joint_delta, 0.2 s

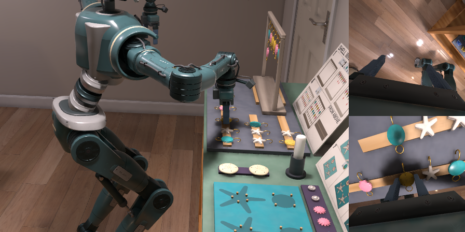R joints 98 89 -102 130 85 -85 -110, 329 -357 48, 8 -1 -100, -48 -88 -3, 38. L joints -4 108 5 111 107 -84 22, 362 431 130, 0 0 -100, 0 -100 0, 110. Torso joints 275. Base. Camera -469 -1621 722, 39 82 -41, 91 -42 2

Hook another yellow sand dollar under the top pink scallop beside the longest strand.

R519494531552454482556494 L499500501500500500500500 B500500500
